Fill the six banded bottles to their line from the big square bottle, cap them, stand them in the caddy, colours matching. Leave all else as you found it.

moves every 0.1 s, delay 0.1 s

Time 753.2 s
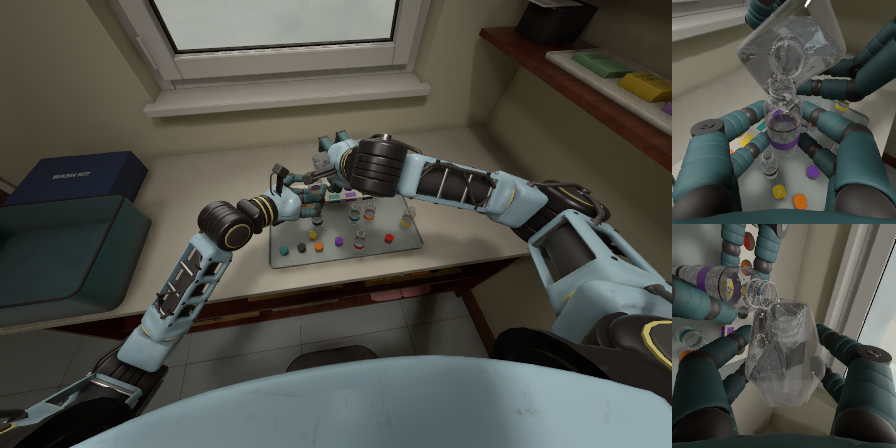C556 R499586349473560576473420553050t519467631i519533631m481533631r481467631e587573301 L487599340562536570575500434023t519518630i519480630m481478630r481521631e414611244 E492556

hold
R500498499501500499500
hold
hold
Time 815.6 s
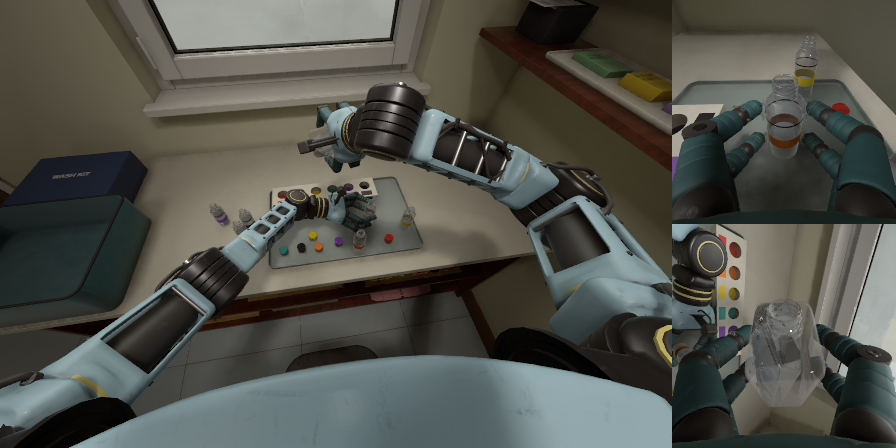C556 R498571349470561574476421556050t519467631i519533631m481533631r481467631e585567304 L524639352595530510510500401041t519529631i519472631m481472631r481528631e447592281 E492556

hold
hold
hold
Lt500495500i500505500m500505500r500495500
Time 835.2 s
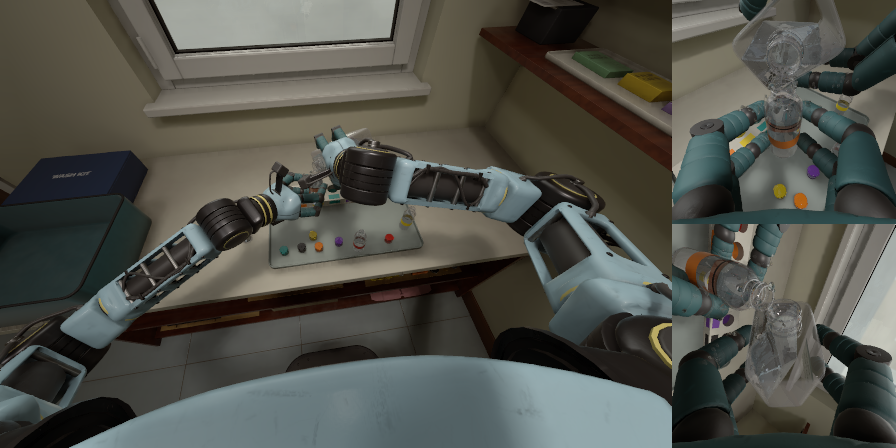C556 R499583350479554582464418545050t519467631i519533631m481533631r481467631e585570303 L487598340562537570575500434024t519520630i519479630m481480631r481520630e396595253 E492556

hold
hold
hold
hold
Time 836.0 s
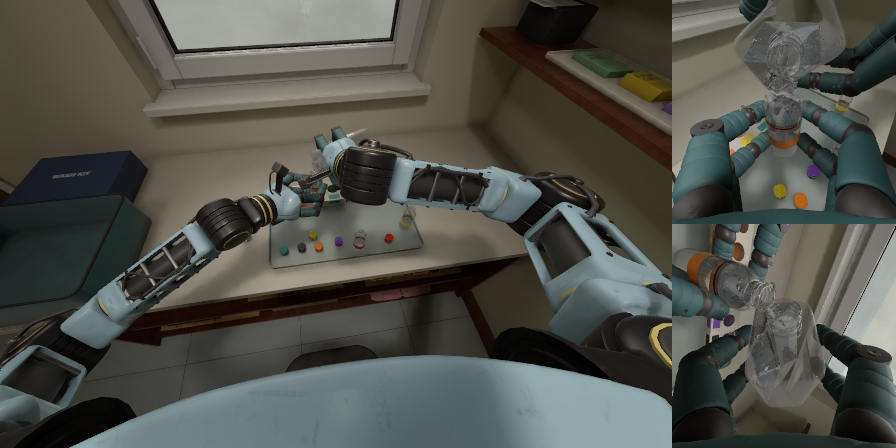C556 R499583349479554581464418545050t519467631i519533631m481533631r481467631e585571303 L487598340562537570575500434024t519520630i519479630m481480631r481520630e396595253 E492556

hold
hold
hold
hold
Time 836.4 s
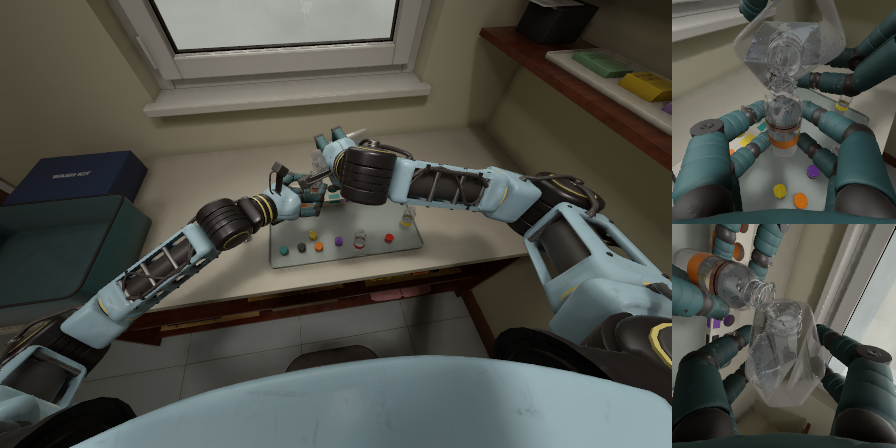C556 R499583349479554581464418545050t519467631i519533631m481533631r481467631e585571303 L487598340562537570575500434024t519520630i519479630m481480631r481520630e396595253 E492556

hold
hold
hold
hold
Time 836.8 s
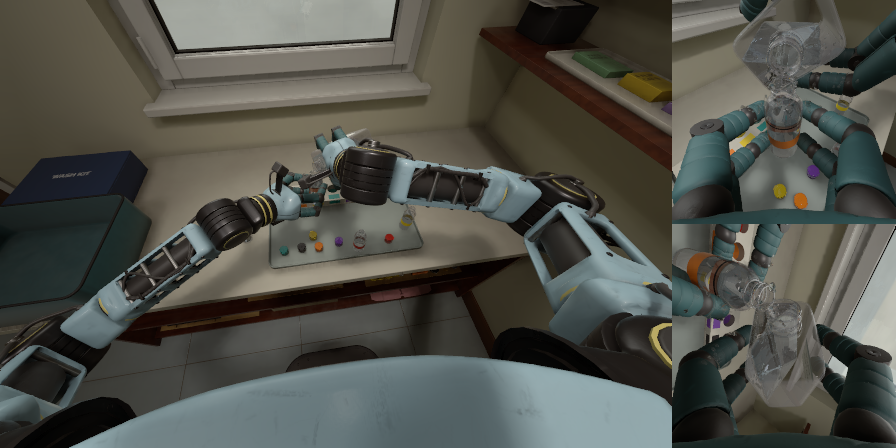C556 R499583349479554581464418545050t519467631i519533631m481533631r481467631e585571303 L487598340562537570575500434024t519520630i519479630m481480631r481520630e396595253 E492556

hold
hold
hold
hold
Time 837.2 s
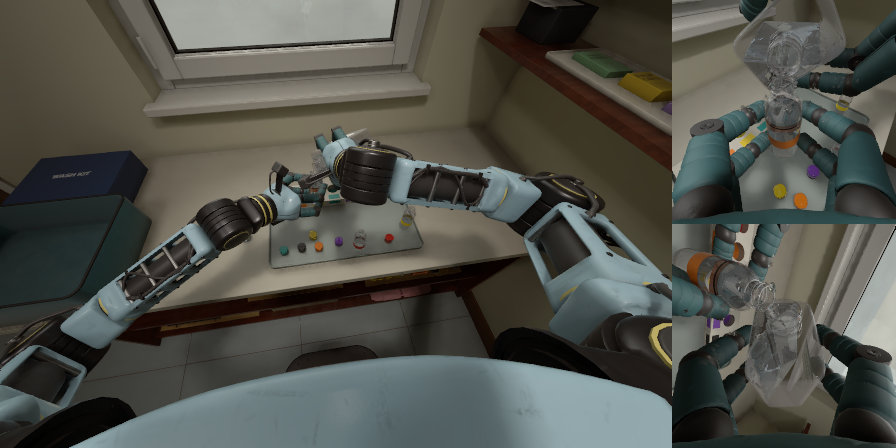C556 R499583349479554581464418545050t519467631i519533631m481533631r481467631e585571303 L487598340562537570575500434024t519520630i519479630m481479631r481520630e396595253 E492556

hold
hold
hold
hold
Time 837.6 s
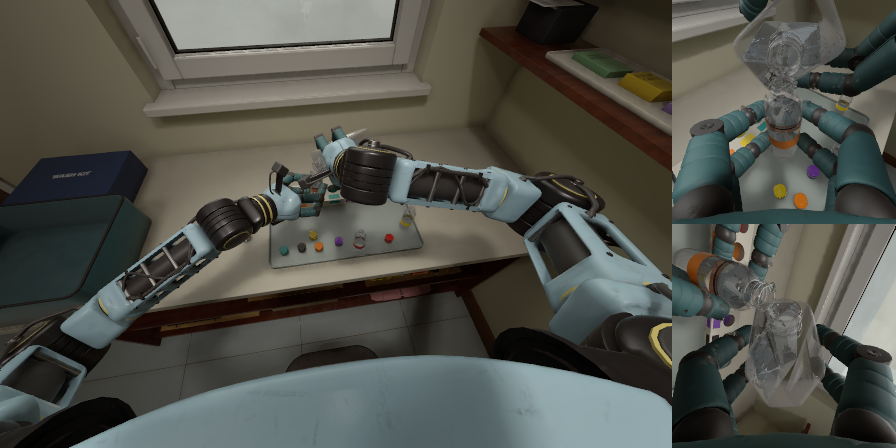C556 R499583349479554581464418545050t519467631i519533631m481533631r481467631e585571303 L487598340562537570575500434024t519520630i519479630m481480631r481520630e396595253 E492556

hold
R500495498 L492504492
R500492498 L481509486500499500500
R499492497 L464512486500496500500
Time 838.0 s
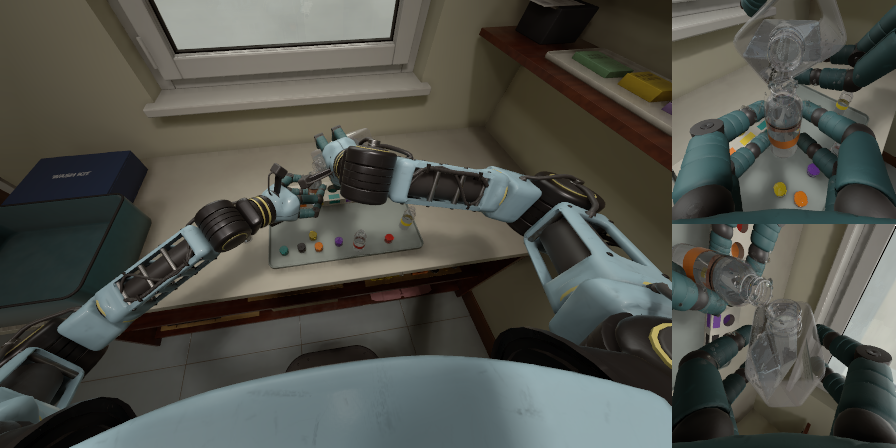C556 R499582349479554581464418545050t519467631i519533631m481533631r481467631e584570303 L486599339562537570575500434024t519520630i519479630m481480631r481520630e396595253 E492556

L448513490500493500500
L436514495500490500500
L429514499500487501500
L425514502500483501500e477473463
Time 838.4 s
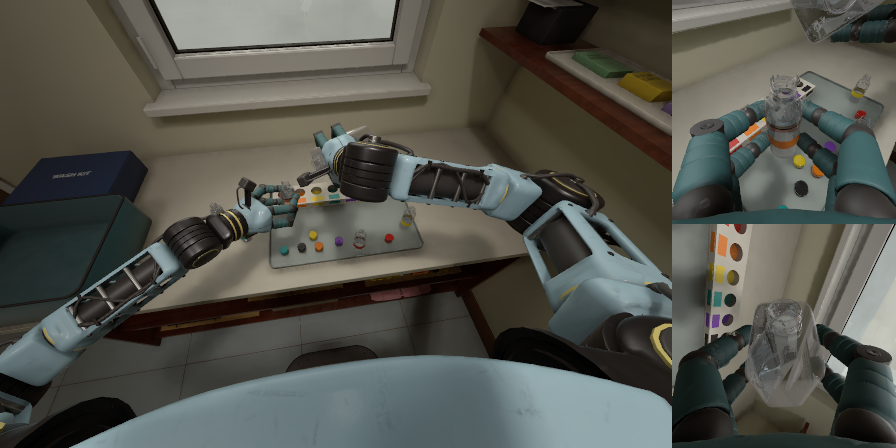C556 R502585350478554581464418545050t519467631i519533631m481533631r481467631e588574304 L475607337557537574579500439024t519520630i519479630m481479631r481520630e391593242 E492556

L424513503500481501500e483477464
L424513503500480500500e488481466
L424514502501480500500
R501499499 L425514503501481500500
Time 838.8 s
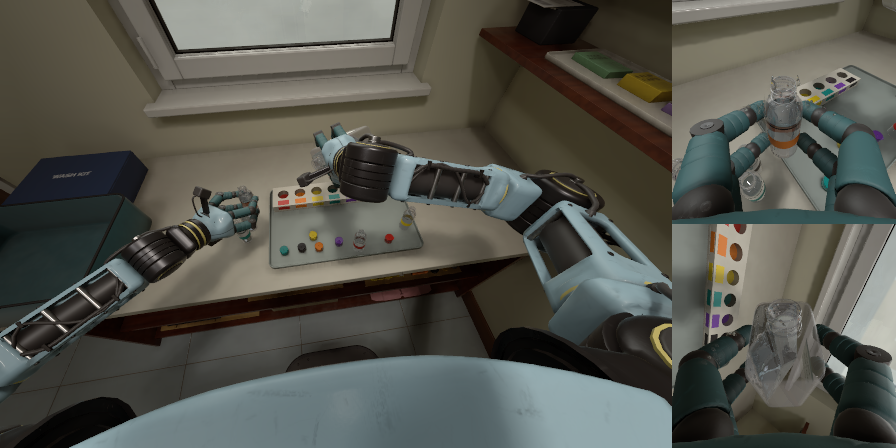C556 R502585350479554581464418545050t519467631i519533631m481533631r481467631e588574304 L446612338539537584591500458024t519520630i519479630m481479631r481520630e384585229 E492556

L426515503502482501500
L434520502501485500500
L444527501501488500500
L460538501501491500500
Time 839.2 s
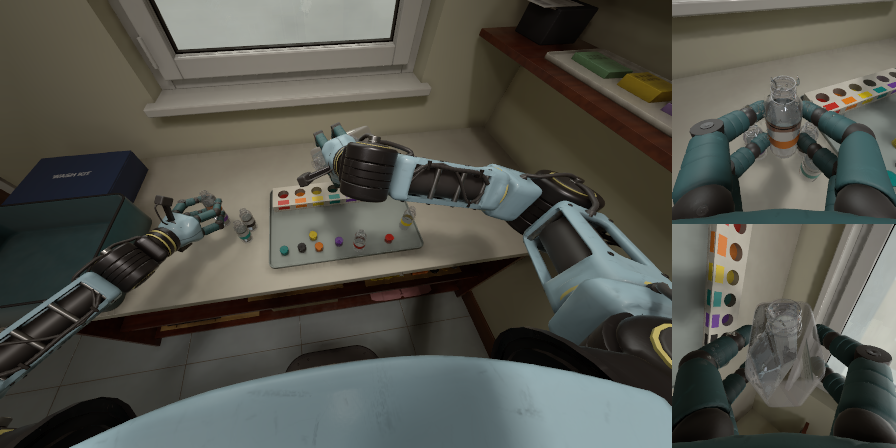C556 R502585350479554581464418545050t519467631i519533631m481533631r481467631e588574305 L422618339523536591597500476024t519520630i519479630m481479631r481520630e383582220 E492556

L473547500
L486550499500496501500
L495548499
L500538499
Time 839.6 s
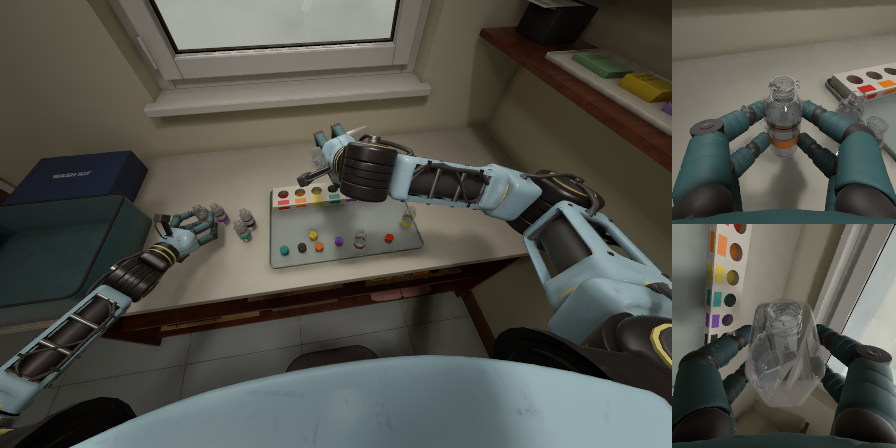C556 R502585350479554581464418545050t519467631i519533631m481533631r481467631e588574304 L412634340517535592598500482024t519520630i519479630m481479631r481520630e388590217 E492556

L501528499
L501516499500500500500
hold
hold
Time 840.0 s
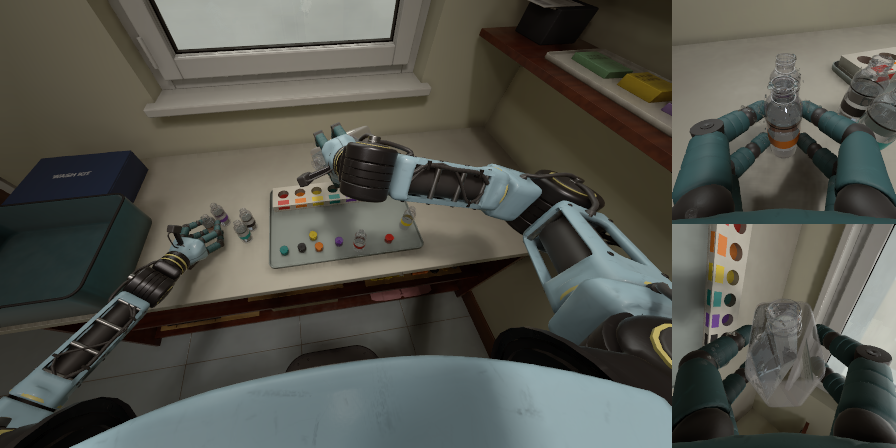C556 R502585350479554581464418545050t519467631i519533631m481533631r481467631e588574304 L412643340516535592598501482024t519520630i519479630m481479631r481520630e392597218 E492556

hold
hold
hold
hold
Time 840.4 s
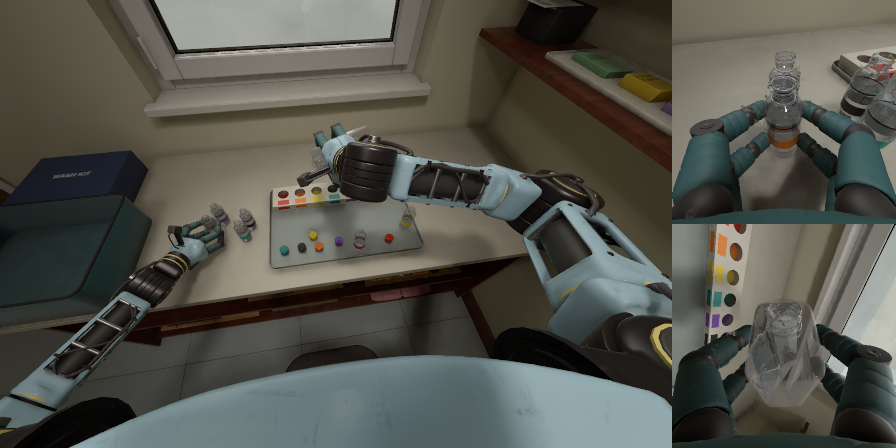C556 R502585350479554581464418545050t519467631i519533631m481533631r481467631e588574305 L412643340516535592598501482024t519520630i519479630m481479631r481520630e392597218 E492556

R502499499
hold
hold
hold
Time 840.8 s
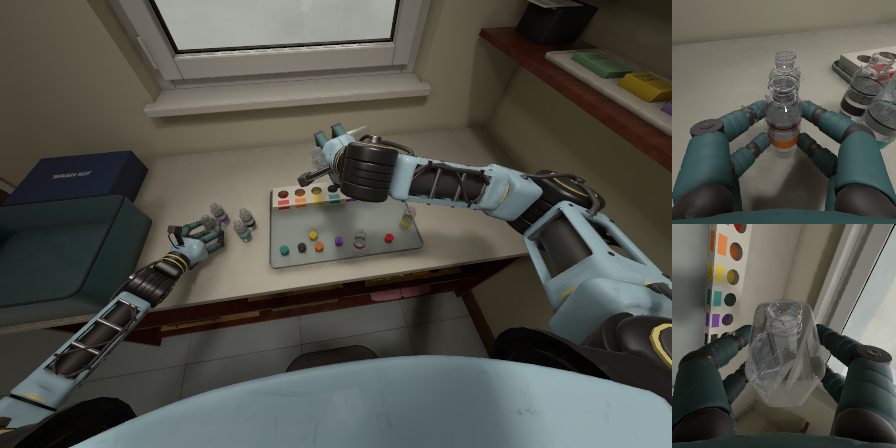C556 R503585350479554581464418545050t519467631i519533631m481533631r481467631e589574304 L412643340516535592598501482024t519520630i519479630m481479631r481520630e393597218 E492556

hold
hold
hold
hold
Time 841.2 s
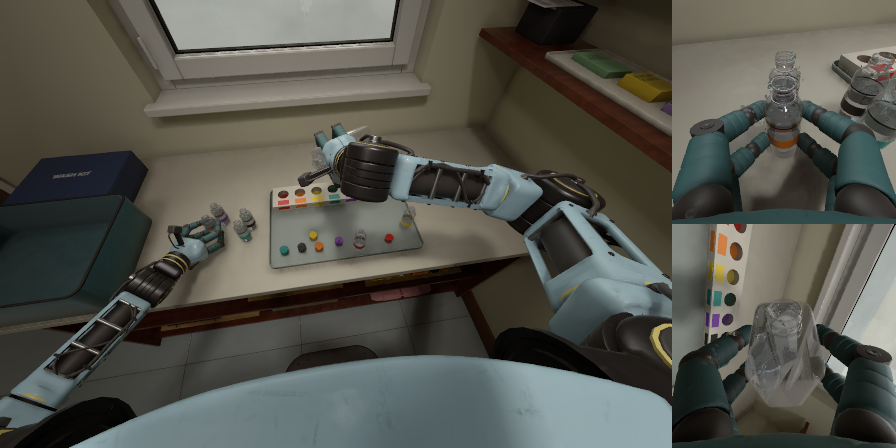C556 R503585350479554581464418545050t519467631i519533631m481533631r481467631e589574304 L412643340516535592598501482024t519520630i519479630m481479631r481520630e392597218 E492556

hold
hold
hold
hold
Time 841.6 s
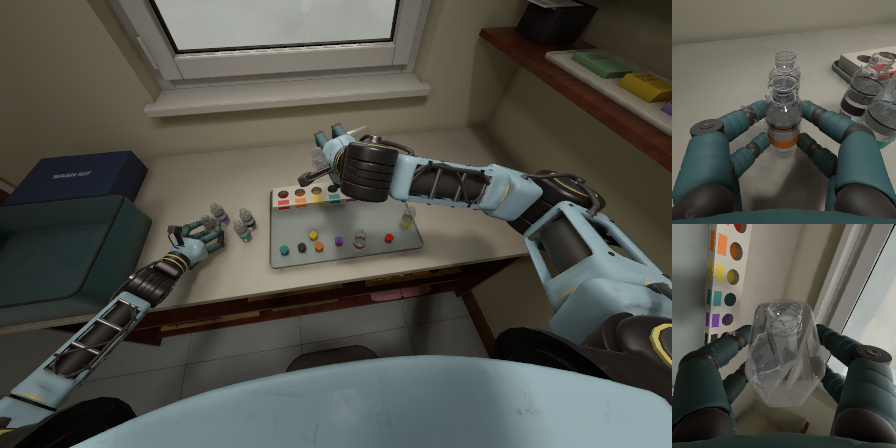C556 R503585350479554581464418545050t519467631i519533631m481533631r481467631e589574304 L412643340516535592598501482024t519520630i519479630m481479631r481520630e392597218 E492556

hold
hold
hold
hold
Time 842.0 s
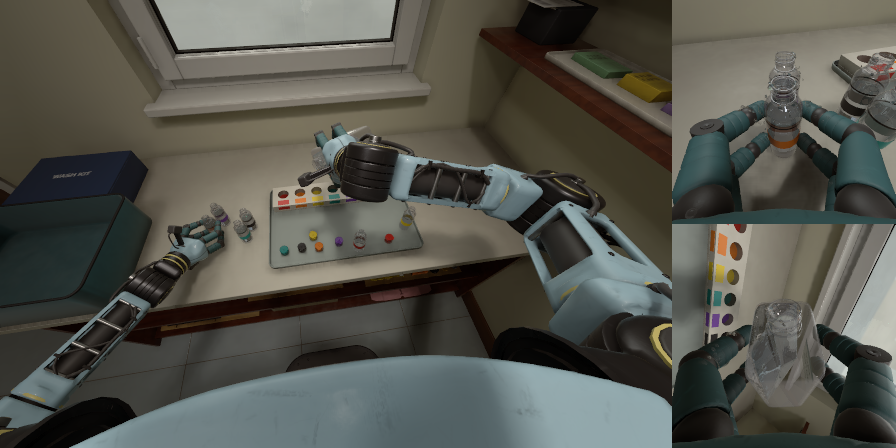C556 R503585350479554581464418545050t519467631i519533631m481533631r481467631e589574304 L412643340516535592598501482024t519520630i519479630m481479631r481520630e392597218 E492556

hold
hold
hold
hold
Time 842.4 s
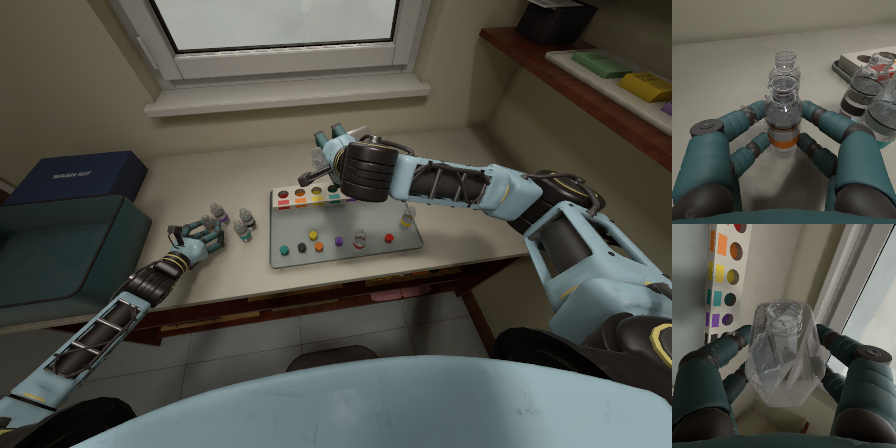C556 R503585350479554581464418545050t519467631i519533631m481533631r481467631e589574304 L412643340516535592598501482024t519520630i519479630m481479631r481520630e392597218 E492556

hold
hold
hold
hold
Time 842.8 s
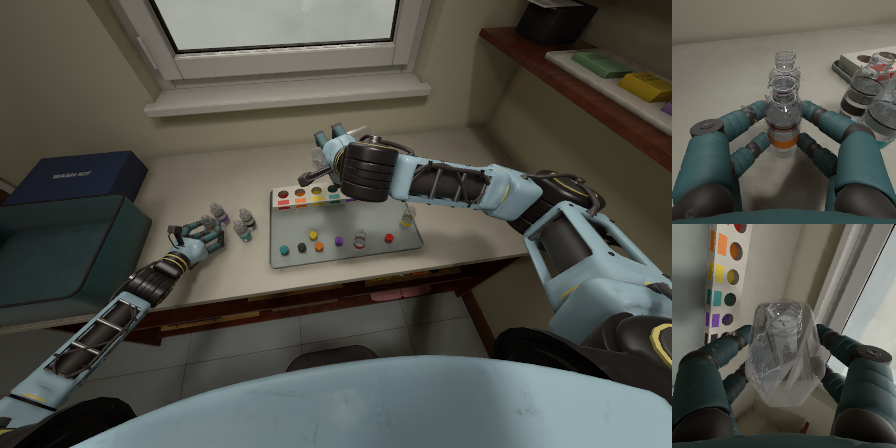C556 R503585350479554581464418545050t519467631i519533631m481533631r481467631e589574304 L412643340516535592598501482024t519520630i519479630m481479631r481520630e392597218 E492556

hold
hold
hold
hold
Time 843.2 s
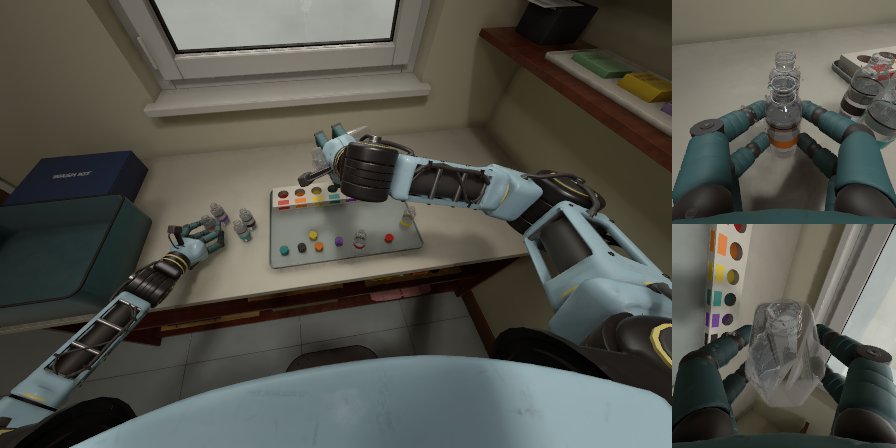C556 R503585350479554581464418545050t519467631i519533631m481533631r481467631e589574304 L412643340516535592598501482024t519520630i519479630m481479631r481520630e392597218 E492556

hold
hold
hold
hold
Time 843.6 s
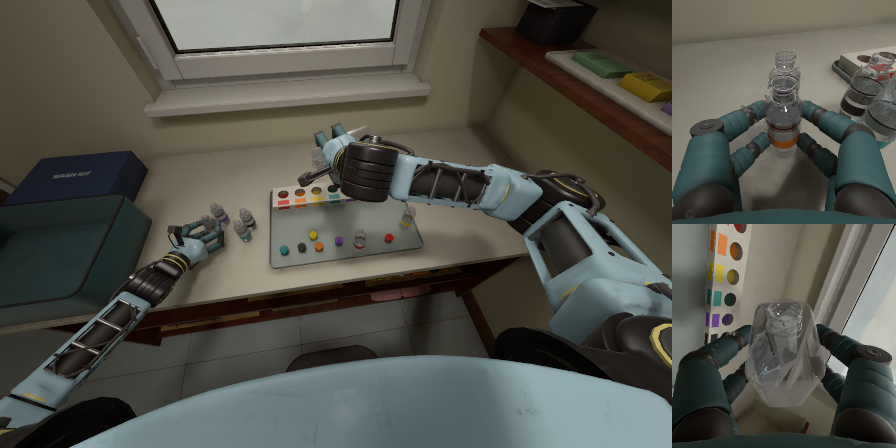C556 R503585350479554581464418545050t519467631i519533631m481533631r481467631e589574304 L412643340516535592598501482024t519520630i519479630m481479631r481520630e392597218 E492556

hold
hold
hold
hold
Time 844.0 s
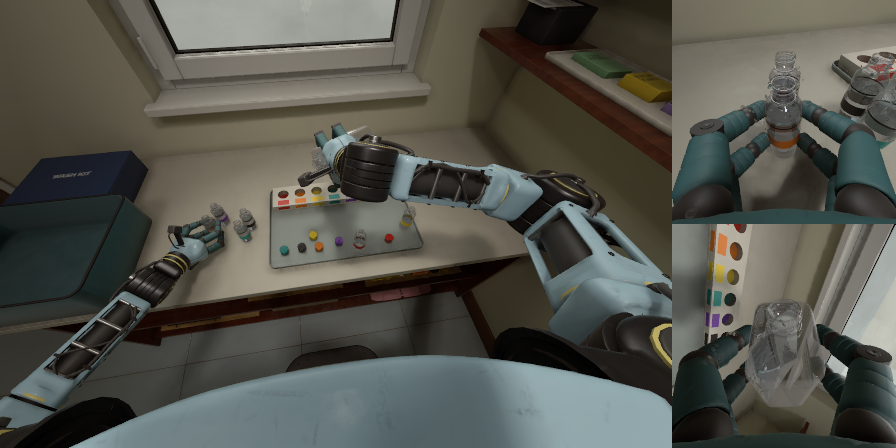C556 R503585350479554581464418545050t519467631i519533631m481533631r481467631e589574304 L412643340516535592598501482024t519520630i519479630m481479631r481520630e392597218 E492556

hold
hold
hold
hold
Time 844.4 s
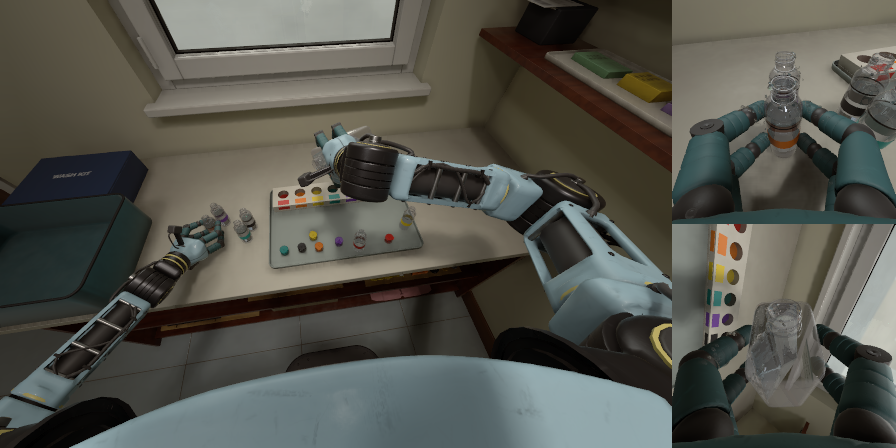C556 R503585350479554581464418545050t519467631i519533631m481533631r481467631e589574304 L412643340516535592598501482024t519520630i519479630m481479631r481520630e392597218 E492556

hold
hold
hold
hold
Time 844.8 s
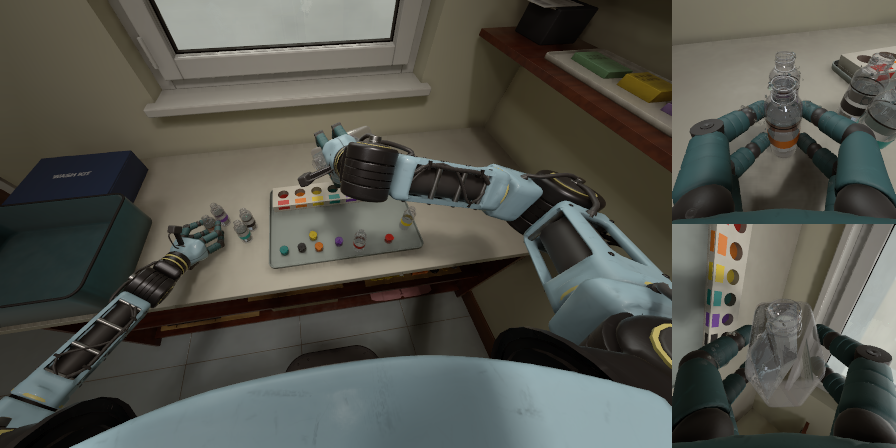C556 R503585350479554581464418545050t519467631i519533631m481533631r481467631e589574304 L412643340516535592598501482024t519520630i519479630m481479631r481520630e392597218 E492556

hold
hold
hold
hold
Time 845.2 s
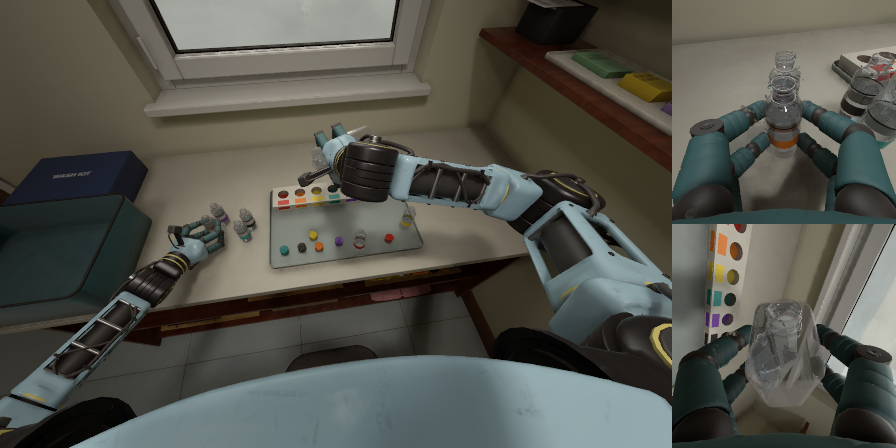C556 R503585350479554581464418545050t519467631i519533631m481533631r481467631e589574304 L412643340516535592598501482024t519520630i519479630m481479631r481520630e392597218 E492556

hold
hold
hold
hold
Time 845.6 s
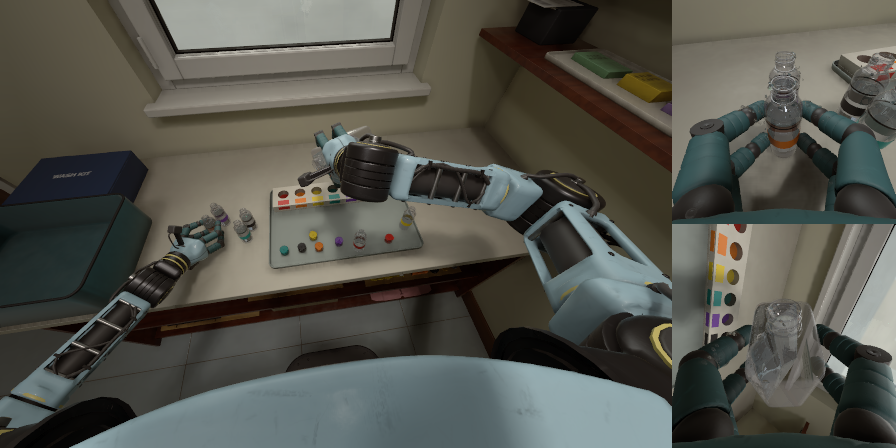C556 R503585350479554581464418545050t519467631i519533631m481533631r481467631e589574304 L412643340516535592598501482024t519520630i519479630m481479631r481520630e392597218 E492556

Lt500486495i500523491m500523490r500478491
L500499499t500496498i500510496m500511496r500490496
Lt500509501i500494500m500494500r500507500
Lt500514501i500487500m500487500r500514500
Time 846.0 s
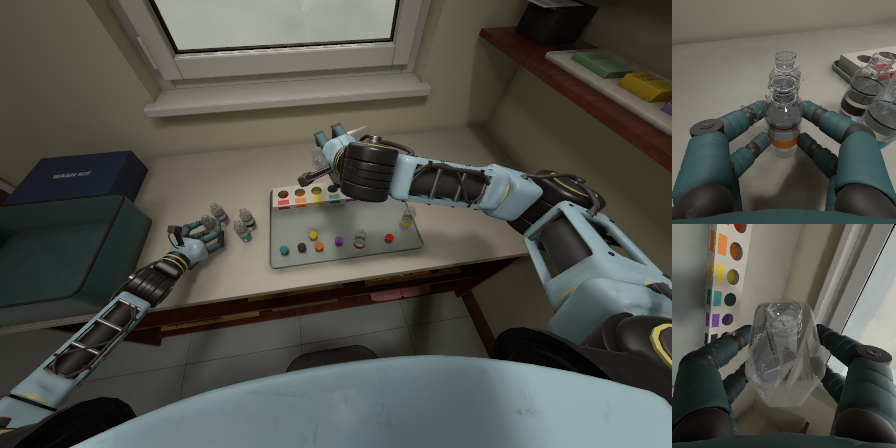C556 R503585350479554581464418545050t519467631i519533631m481533631r481467631e589574304 L412643340516535592598501482025t519520630i519479630m481479631r481520630e392597218 E492556

Lt500514501i500485501m500485500r500514501
Lt500508501i500489501m500489501
R501499499 Li500496500m500495500r500504500
Lm500499500
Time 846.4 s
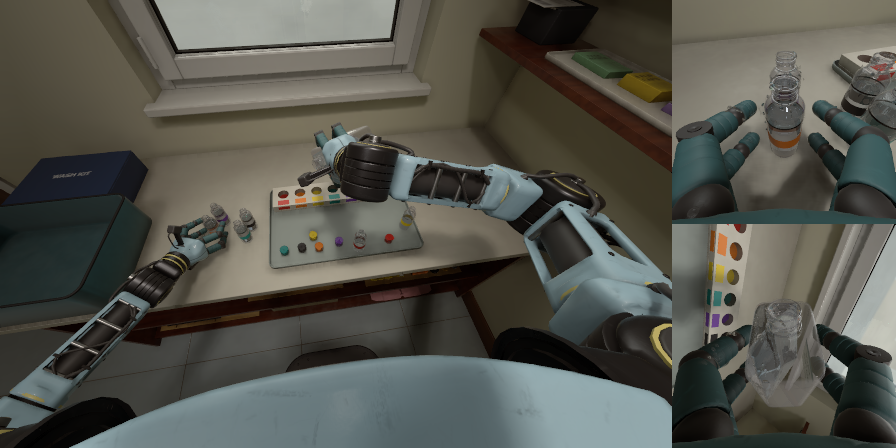C556 R503585350479554581464418545050t519467631i519533631m481533631r481467631e589574304 L412643340516535592598501482053t519535631i519466631m481466631r481534631e392597218 E492556

L501498499t500499500
hold
L501492497
L500479495
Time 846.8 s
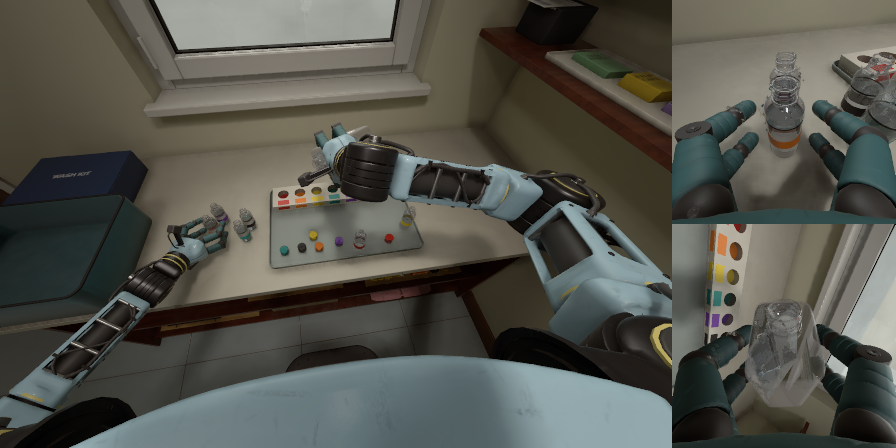C556 R503585350479554581464418545050t519467631i519533631m481533631r481467631e589574304 L412643340516535592598501482052t519534631i519466631m481466631r481534631e392597218 E492556

L499461491
L499442487
L505430485501500500500e479459485
L516428486e483463487
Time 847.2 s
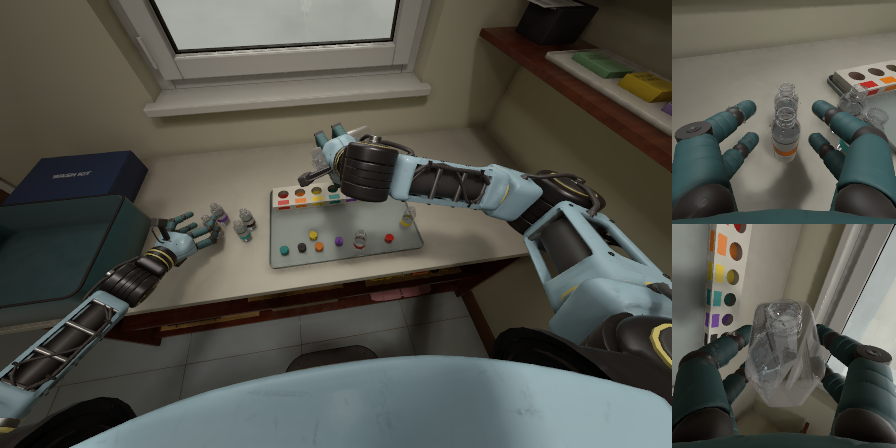C556 R503585350479554581464418545050t519467631i519533631m481533631r481467631e589574304 L411632337516536592599501483052t519534631i519466631m481466631r481534631e388590215 E492556

L531436487502500500500e491478492
R501499499 L549450488502500499500e502502497
L563465488503500499500e513526503
L574479488504500499500e525546509
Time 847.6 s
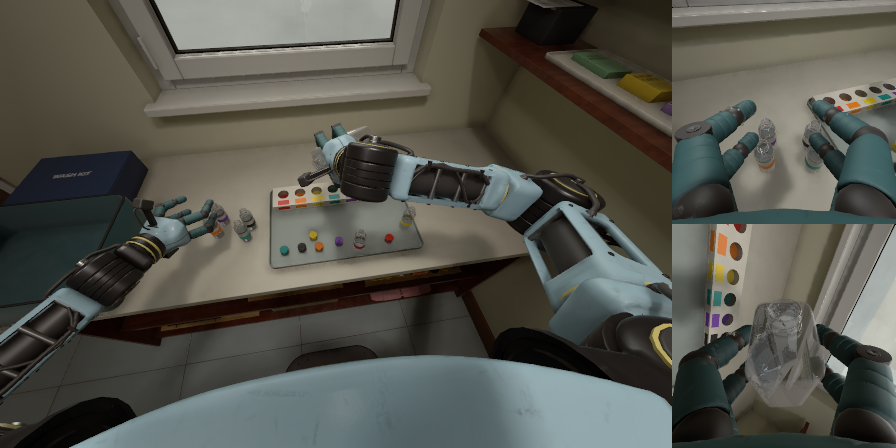C556 R503585350479554581464418545050t519467631i519533631m481533631r481467631e589574304 L422609333516535593599500483052t519534631i519466631m481466631r481534631e384582211 E492556

L580489488e537558513
L584494488504500499500e548562516
L586496487504501499500
L586497487504501499500
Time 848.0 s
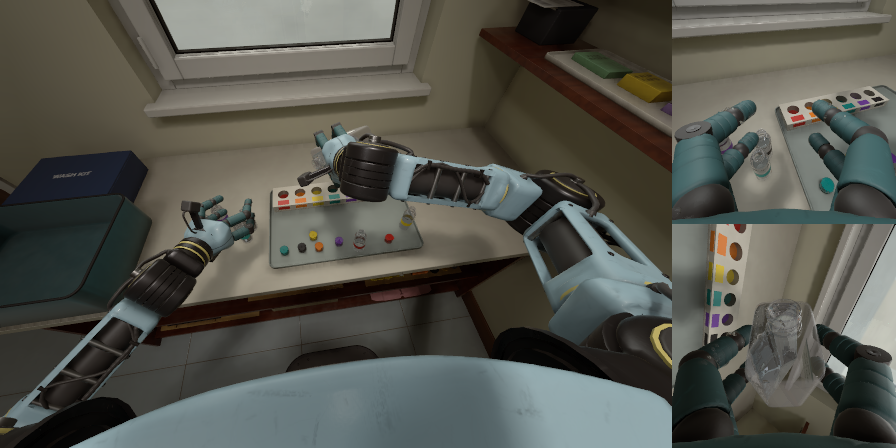C556 R503585350479554581464418545050t519467631i519533631m481533631r481467631e588574305 L449606329515531594599500484052t519534631i519466631m481466631r481534631e396600214 E492556

L586498487504501499500e571545511
L586499487504501499500e573536509
L585500487504501499500e571526506
L584502487e569518503
